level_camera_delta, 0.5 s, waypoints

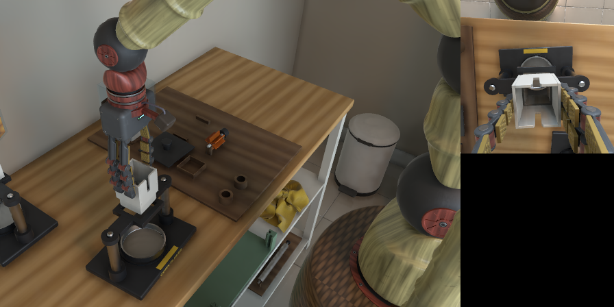R -146 615 637, 1 100 0, -48 0 -88, 59. Camera 1674, 4 65 76, 100 -6 0

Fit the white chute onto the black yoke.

R501503502500500500492
